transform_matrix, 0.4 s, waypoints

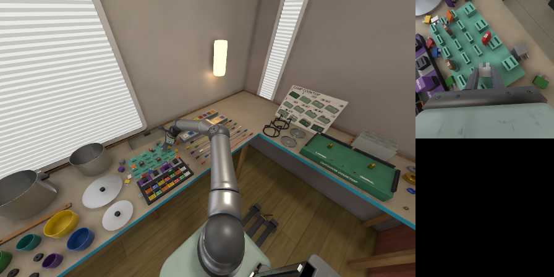R 714 -99 47, 22 55 -80, 87 -48 -9, 27. Base. Camera -4 96 773, 56 -47 -68, -65 -76 0
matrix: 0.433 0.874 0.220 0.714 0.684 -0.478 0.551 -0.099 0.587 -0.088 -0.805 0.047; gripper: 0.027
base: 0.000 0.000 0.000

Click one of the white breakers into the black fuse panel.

matrix: 0.782 0.607 -0.140 0.652 0.609 -0.699 0.374 -0.105 0.129 -0.378 -0.917 0.071; gripper: 0.000
